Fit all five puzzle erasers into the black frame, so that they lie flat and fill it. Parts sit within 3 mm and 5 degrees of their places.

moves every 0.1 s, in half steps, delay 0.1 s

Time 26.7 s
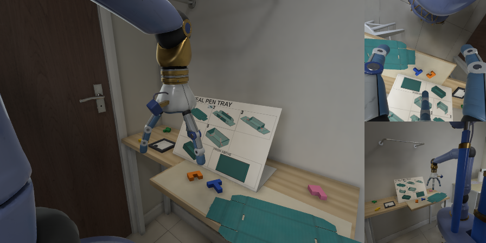C518 R495548352500600500440500580142t500418647i571541647m429541647e451468286

hold
R500494500
R500482500e500482500
R500466500e500464500
R500452500e500456500
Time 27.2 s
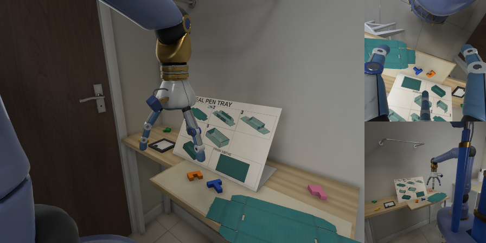C518 R495545352500600500440500580142t500418647i571541647m429541647e451467286

R500448500e499458498
R500454500e500458500
R500460500e500458500
R500460500e500458500
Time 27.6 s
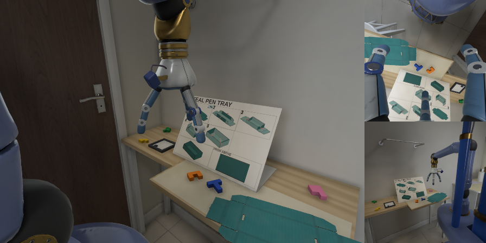C518 R495535352500600500440500580142t500418647i571541647m429541647e451457286

R500466500e501458502
R500482500e501470502
hold
hold
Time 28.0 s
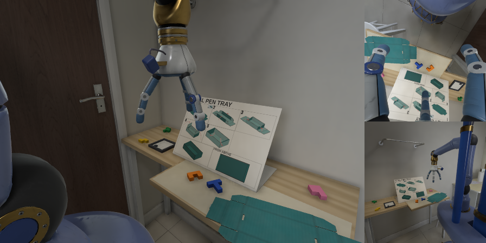C518 R495529352500600500440500580142t500418647i571541647m429541647e451449286

hold
hold
hold
B503503500
B511510500
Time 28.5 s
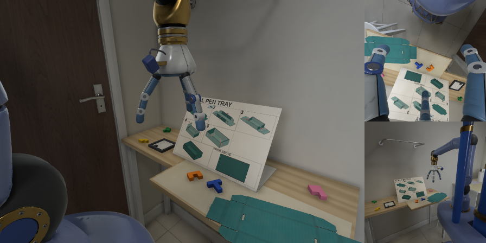C518 R495529352500600500440500580142t500418647i571541647m429541647e451449286

B520519500
B529527501
B536534501
B540538501
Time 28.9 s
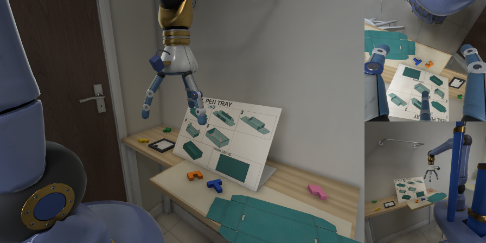C518 R497529363500600500440500580142t500418647i571541647m429541647e453449297

B543541501
B543541501
B541538500
B537534500
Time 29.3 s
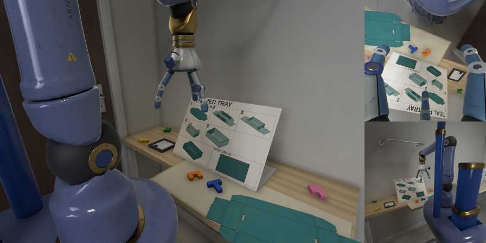C518 R501529387500600500440500580142t500418647i571541647m429541647e457449322

B530528501
B522521501
B512511500
hold
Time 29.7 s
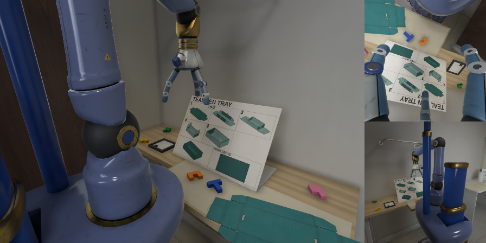C518 R504529405500600499440500580142t500418647i571541647m429541647e460449339

hold
hold
hold
hold
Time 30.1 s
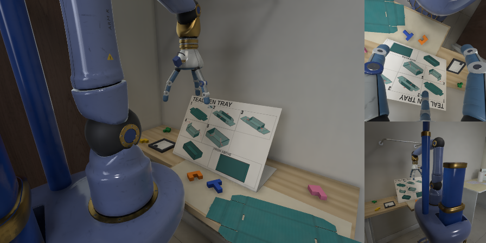C518 R505529406500600500440500580142t500418647i571541647m429541647e461449341

hold
hold
hold
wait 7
R526514485t500505500i495497500m505497500
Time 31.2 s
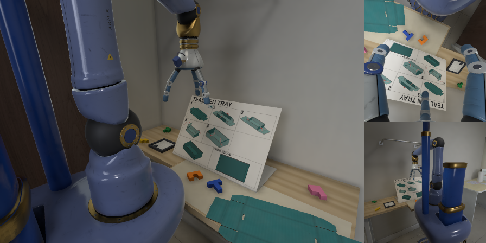C518 R505529406500600500440500580142t500418647i571541647m429541647e461449341

R555528471500498500500t500511500i491495500m509495500
R578540460500496500500t500511500i490494500m510494500
R591546453t500509499i491495499m509495499
R598550446499496498500t500507500i491495500m509495500
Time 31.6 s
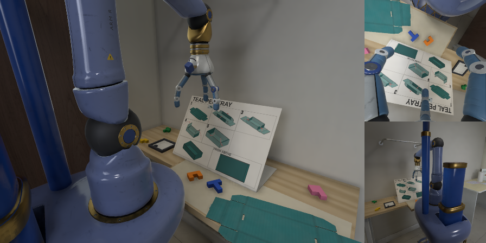C518 R515534401499600500439500579128t500428647i562536647m438536647e463449343

R600552445499494498500t500505500i490494500m510494500
R603554446501494497500t500506500i490494500m510494500
R603554446501494497500t500507500i490494500m510494500
R601552447499494498500t500508500i490494500m510494500
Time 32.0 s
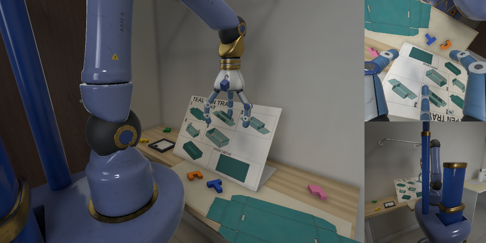C518 R536546390499600500436499577104t500436647i551529647m449529647e474450351

R602554449499494498500t500508500i490494499m510494499
R601554452500494496500t500508500i490494495m510494495
R602556456500494496500t500508500i496498499m504498499
R602560465501494497500t500509500i496498496m504498496
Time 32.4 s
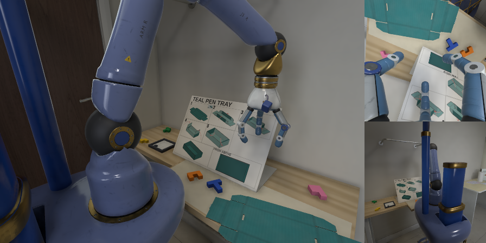C518 R558557379499600500432499574079t500446647i538522645m462522645e491455358

R604566477501494497500t500510496
R603570494501494497500t500502499i495497498m505497498
R599574508501494497500t500511499i486492495m514492495
R598578518500494496500t500504498i499500500m501500500
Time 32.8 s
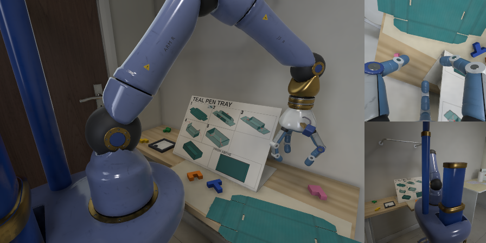C518 R580571374498600500429499570065t500457644i534519642m466520642e512468363

R594578524500494496500t500509498i494497498m506497498
R588582528t500498498i507504501m493504501
R577584525501498497500t500498498i506503501m494503501
R554574518
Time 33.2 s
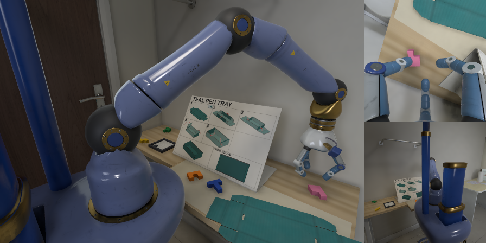C518 R600588378499600499426499568051t500464643i528516640m472516640e530488367

R528558512
R511534507
hold
hold
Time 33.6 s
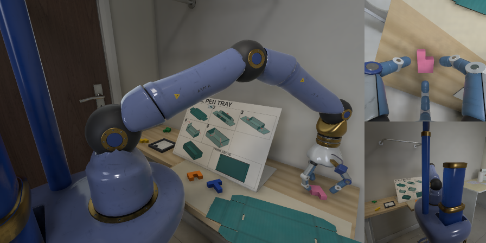C518 R608601380499600499426500567062t500461641i534520641m466520641e537502368

R500498500
hold
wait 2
R501498502
hold
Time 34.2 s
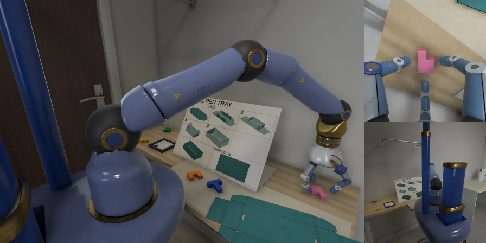C518 R608601380500600500426500567063t500461641i534520641m466520641e537501368

hold
hold
R498512501t500504496i496498494m504498494e499506507
R497522502t500505494e500510509
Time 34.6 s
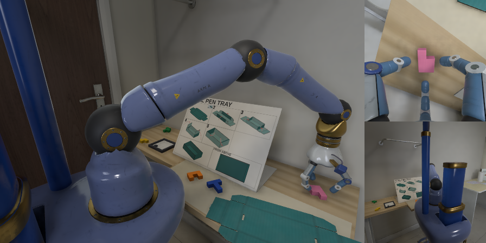C518 R608601381500600500426500567062t500461641i534519641m466520641e537501368

R497524502i496498494m504498494
R497520499t500502497i496498496m504498496
Ri496497497m504497497
R500504500t500501498i496498498m504497498
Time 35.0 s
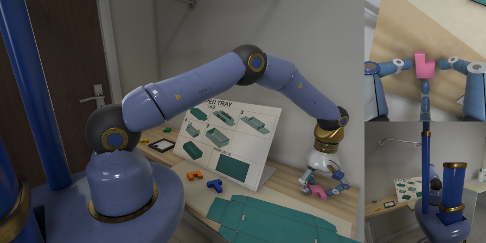C518 R607606381500600500426500567050t500466635i528516634m472516634e537504369

R500500500t500502497i497498499m503498499
Rt500503498i495497500m505497500
Rt500504499
Rt500504500i496497500m504498500
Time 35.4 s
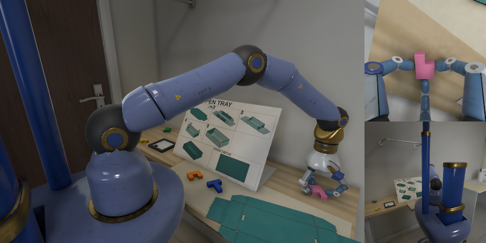C518 R607606381500600500426500567041t500468632i524514633m477513633e537504369

Ri495497500m505498500
Rt500498501i500500499m505498500
Rt500503499i498499498m502499499
Rt500506498i495497497m504498497
Rt500507497i494496497
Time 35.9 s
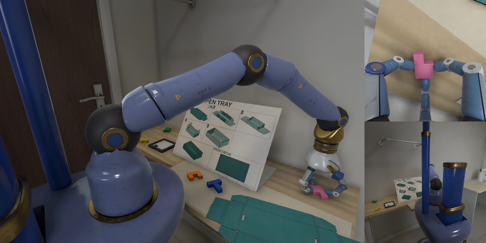C518 R607606381500600500426500567036t500469633i522513633m480511633e537504369

Ri494495497m504497497
hold
Ri495495497m503497498
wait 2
R493472499502502499500
R479442496502508499500
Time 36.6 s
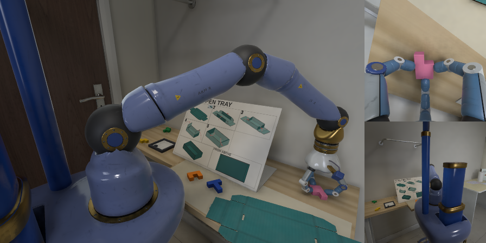C518 R607606381500600500426500567035t500471633i521513633m481511632e537504369

R449428488500518500500
R421432478498530501500t500506497i495494497m504497498
R402440473499540503500i494493496m504497497
R391452475501546502500t500507497i493493496m505496497
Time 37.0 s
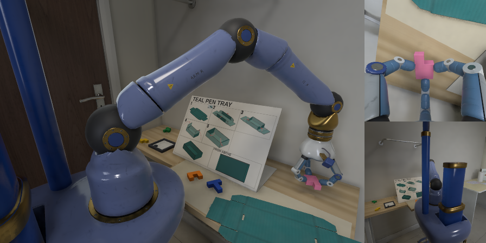C518 R597593378501600500435501576035t500471633i521513633m481511632e529487368

R388460481501552502500e418420505
R384466490499556503500t500508496
R384474506499558503500m505497498
R384480522499562503500
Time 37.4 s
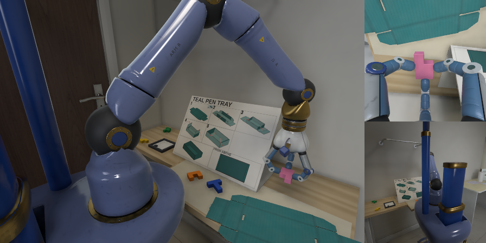C518 R574584375502600501468500595035t500471633i521513633m481511632e511469368

R390488542499564503500
R396498557499566503500
R402504570500566504500
R404506578500566504500
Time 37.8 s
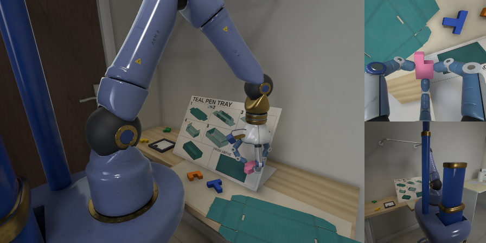C518 R550582383502600500515500599035t500471633i521513633m481511632e494460371

R408508580501566502500
R409508579500564500500i494492496m504497498e439500535
R409508579501560502500e439502535
R408508580501558502500
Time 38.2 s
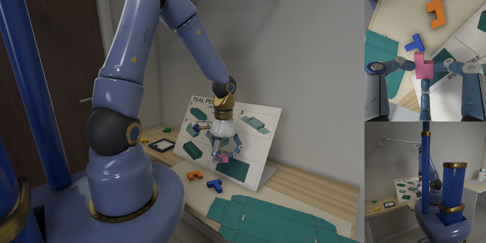C518 R530583399501600500560500580035t500471633i521513633m481511632e481459378

R411508578501554502500
R409506579503550501500
R408506578503546501500
R408508578501540502500
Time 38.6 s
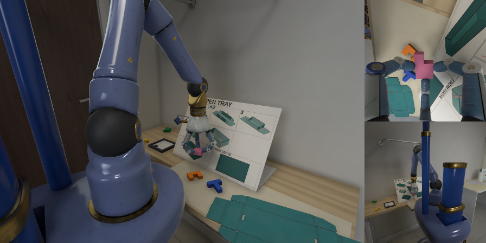C518 R510585417501600499587500550035t500471633i522513633m481511632e468460385

R410508581501528502500
R410510581503516501500i493492495m503497498e442524531
R414512583
R420514587501502502500
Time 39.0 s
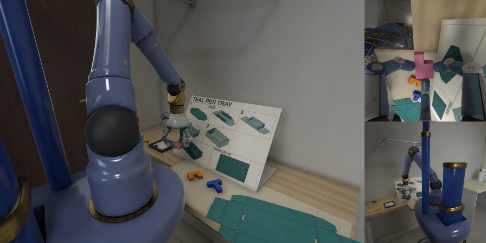C518 R490587434501600499596499529035t500471633i522513633m481511632e455465391

R430518595
R439524599m502497499
R453532596
R468540585
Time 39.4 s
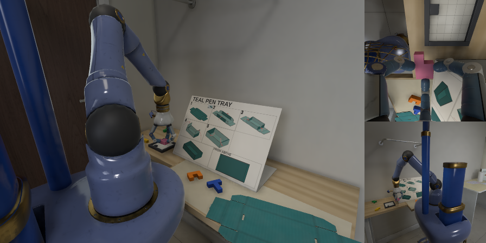C518 R474591454501600499596500528035t500471633i522513633m481511632e446474401

R481542559
R492538530
R500522509
R502508503
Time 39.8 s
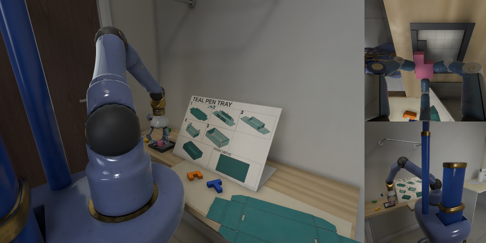C518 R469599467500600499596500528035t500471633i522513633m481511632e444486410

hold
hold
R502500499
R503504498
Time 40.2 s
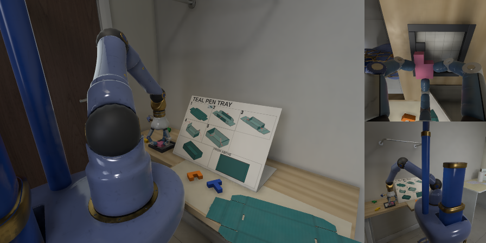C518 R469601467500600499596500528035t500471633i521513633m481511632e444486410

R506506499
R506508499502502499500
R504510500
R502510499
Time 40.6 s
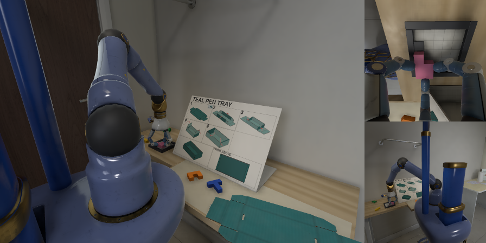C518 R470602467501600500596499528035t500471633i521513633m481511632e445486411

R500508500
R498506497
R500506496
R501506497
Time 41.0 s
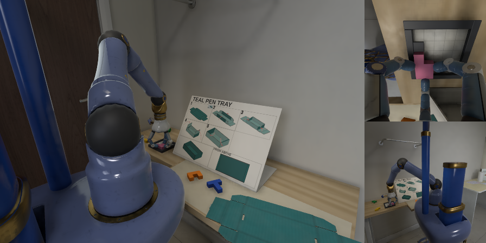C518 R470604467501600500596499528035t500471633i521513633m481511632e445487411

hold
R500500500
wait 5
R501498502t500507496i494494496m501498499
Rt500503499i498497499m501499500
R500498500t500499500i501500500m500501500
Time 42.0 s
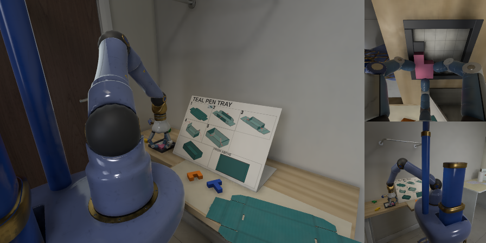C518 R470604467501600500596499528035t500471633i521513633m481511632e445488411

Ri501500500m499501500
R500494500t500498500i502501500m498501500
R501488497t500497500i502502500m497501500
R504472484500498500500t500496501i505503500m493504500
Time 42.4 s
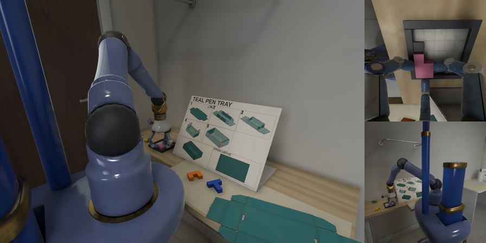C518 R470604467501600500596499528037t500470633i522513633m480512633e445487411

R510458465498492501500t500499500
R518462435498470501500
R527478406500448500500
R536488394500428500500t500501499
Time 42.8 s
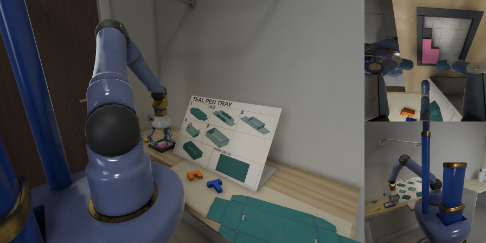C518 R473597459500600500593500537047t500467633i527516633m473516633e447479405

R545494394497416499500
R555502399497408499500
R566506402497402499500
R577506408497404499500
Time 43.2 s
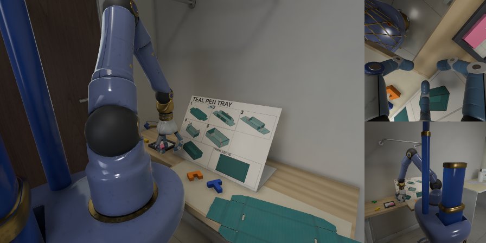C518 R482596436500600501555499583047t500468632i527516633m473516633e460467394

R580504413497410499500
R580504418497422499500
R577506424498436501500e562494467
R558514444498460501500e548502484
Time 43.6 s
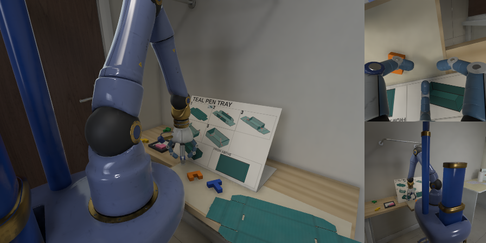C518 R499597417500600501491499600047t500468632i527516633m473516633e478462386

R537520463499480498500
R519516480
hold
hold
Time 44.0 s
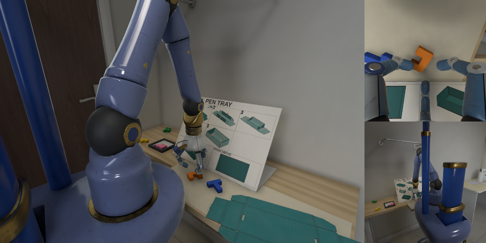C518 R508600408500600501471499596047t500468632i527516633m473516633e486463383

hold
R497512502t500504500i497498499m504497500
R495526503
R495528503i496497500m504497500
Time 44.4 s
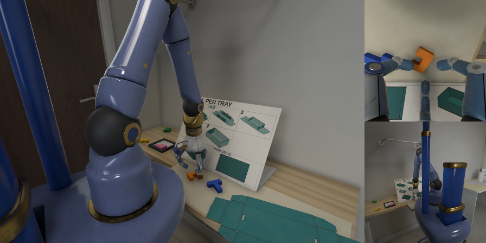C518 R507601408500600500472500596046t500469632i527516633m473516633e486464384

R498522501t500503500i496497500m505497500
R499512498t500506500i496497500m505498500
Rt500505500i495497500m505498500
Ri495498500m505497500
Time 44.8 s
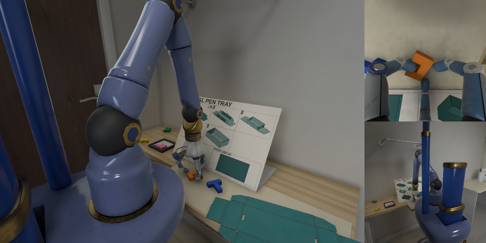C518 R507606409500600500472500596034t500474632i522513633m479512633e489467388

Rt500503500i495498500m504497500
Ri495497500m504497500
Rt500503500i496497500m505497500
Rt500499500i496497500
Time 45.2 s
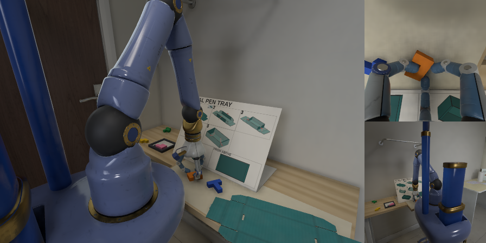C518 R507606409500600500472500596023t500479633i517510633m484509633e489467388

R500500500i495497499m505497499
Ri495497499m506496499
Ri495497499
R500500500i496497500m505497499
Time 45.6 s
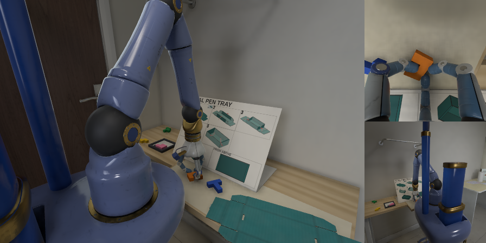C518 R507606409500600500472500596018t500477633i512507633m488507633e489467388

Ri496497500m500499499
Rt500502499i499499499m502498498
Rt500505498i497498497m504497497
Rt500507497i495496495m507495495
Rt500508497i493495494m508494494
Rt500507497i494495495m506494495
hold
Ri496494496
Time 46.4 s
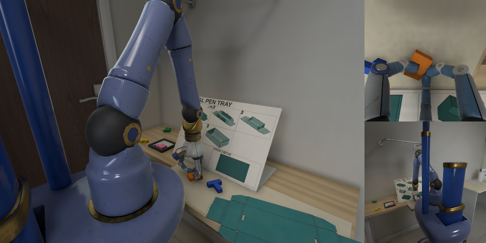C518 R507606409500600500472500596012t500478633i507506632m493506632e489467388

hold
R498496501
R496472505500504500500
R489446513500512500500
R468440532500536500500
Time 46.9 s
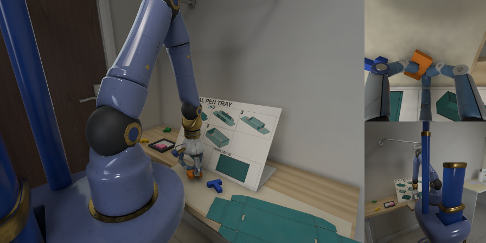C518 R506602409500600500474500597011t500478633i507506632m493506632e487465386

R447446553500562500500
R435460567498584501500i497494496m504493496
R430472572501598502500
R433482573501604502500
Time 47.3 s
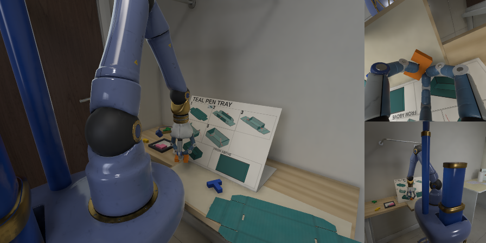C518 R494592421500600500525500597011t500478633i507506632m493506632e471461384

R437486571501606502500
R442490572500608500500
R447492572502606499500
R452496578503608501500e433536536
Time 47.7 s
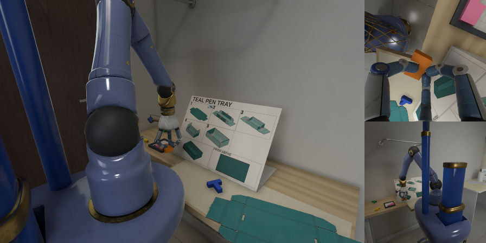C518 R481589437500600499587500550011t500478633i507506632m493506633e457464390

R462500584503606501500t500508496i498494497m502493497
R480508594502606499500
R501518598503604501500
R523526593503590501500
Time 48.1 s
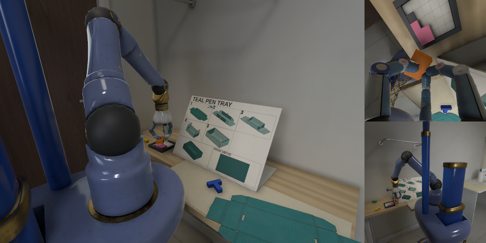C518 R475590456501600499596499472011t500478633i507506632m493506633e443474400

R537532580503574501500
R533540557503548501500
R522540531503522501500
R511524512
